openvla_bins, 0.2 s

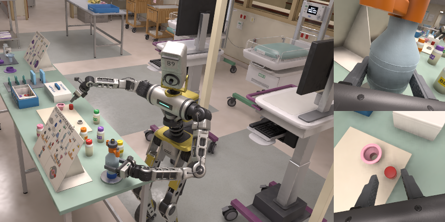R -666 -83 2318, -66 57 48, 26 -43 87, 45. L -294 276 1710, -90 -21 39, 45 -38 81, 70. Base. Camera 1159, 10 -88 -46

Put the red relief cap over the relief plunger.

127 128 128 128 130 129 103 128 128 128 128 128 128 140 128 128 128
